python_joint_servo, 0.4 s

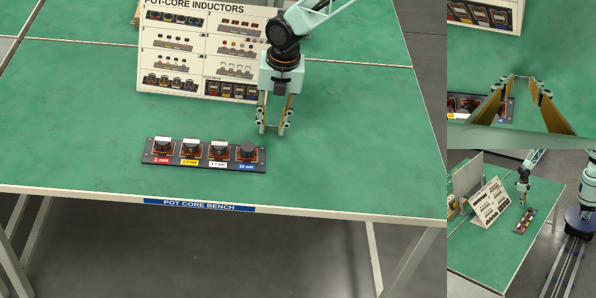R joints -32 47 94 0 38 54, 737 445 32, 0 0 -100, -36 -93 0, 46. Torso joints 53. Base. Camera -243 921 1065, 65 -22 -73, -27 -96 5
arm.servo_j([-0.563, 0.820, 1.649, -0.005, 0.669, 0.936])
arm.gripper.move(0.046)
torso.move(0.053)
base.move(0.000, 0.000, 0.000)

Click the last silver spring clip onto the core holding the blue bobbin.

arm.servo_j([-0.577, 0.744, 1.760, -0.005, 0.632, 1.120])
arm.gripper.move(0.032)
